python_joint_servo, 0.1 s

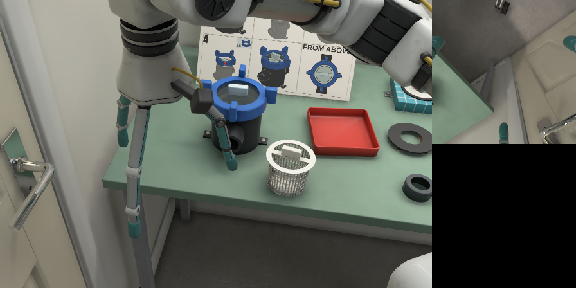R joints 110 -13 -63 96 105 -112 31, 374 249 1075, 0 0 -100, 11 99 0, 175, tips 0 -96 200, 83 48 200, -83 48 200. Torso joints 248. Camera -50 334 1518, 70 -26 -67, -34 -94 1
arm.servo_j([1.916, -0.224, -1.107, 1.675, 1.836, -1.956, 0.543])
arm.gripper.move(0.175)
arm.move_thumb(0.000, -0.096, 0.200)
arm.move_index(0.083, 0.048, 0.200)
arm.move_middle(-0.083, 0.048, 0.200)
torso.move(0.248)

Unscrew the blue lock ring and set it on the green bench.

arm.servo_j([1.979, -0.091, -1.218, 1.682, 1.895, -1.855, 0.753])
torso.move(0.251)
